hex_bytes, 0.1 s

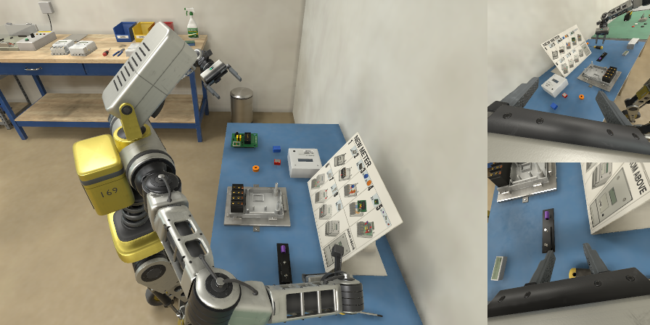R 200 767 422, -8 78 62, 100 3 8, 54. L -68 529 1145, 65 36 -67, -75 42 -51, 110. Base. Camera 1737, 0 64 77, 100 0 0

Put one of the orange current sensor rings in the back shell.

7B38A67BD72880B914813800800800800800800000800800800
